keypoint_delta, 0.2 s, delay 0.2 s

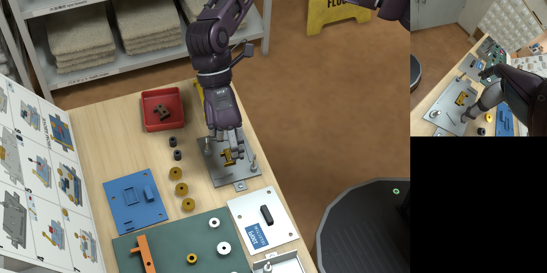R 18 984 709, 0 100 0, 27 0 -96, 81, tips 13 -11 103, 20 89 104, 6 89 105, -8 34 55, -18 33 50. Base. Camera 1923, -2 81 58, 100 3 0

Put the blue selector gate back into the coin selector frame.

R468491483527501473467501527t500520502i500480501m500480500r500500500l500500500 B500500500
